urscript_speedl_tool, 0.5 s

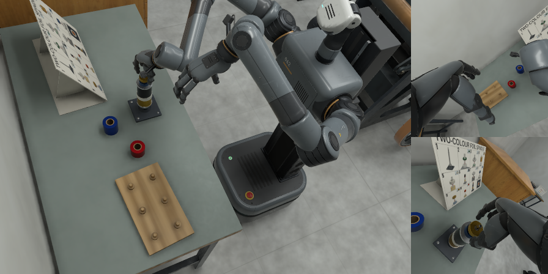R -73 1067 858, -1 100 -1, -60 1 80, 29, tips 17 15 124, 26 78 125, 6 44 74, -13 40 67. L 92 823 641, 0 100 0, 91 0 41, 96, tips 17 13 122, 29 -106 123, 6 -107 125, -18 -107 121. Base. Camera 2058, 12 86 50, 99 -14 0

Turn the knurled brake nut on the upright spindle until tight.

speedl(in_tool([0.002, 0.002, 0.002, 0.03, 0.00, -1.70]), a=5) # right
rq_move(177) # right
set_thumb([0.000, 0.000, 0.000]) # right
set_index([0.000, 0.000, 0.000]) # right
set_middle([0.000, 0.000, 0.000]) # right
set_ring([0.000, 0.000, 0.000]) # right
speedl(in_tool([0.000, 0.000, 0.000, 0.00, 0.00, 0.00]), a=5) # left
rq_move(0) # left
set_thumb([0.000, 0.000, 0.000]) # left
set_index([0.000, 0.000, 0.000]) # left
set_middle([0.000, 0.000, 0.000]) # left
set_ring([0.000, 0.000, 0.000]) # left
set_base([0.000, 0.000, 0.000])
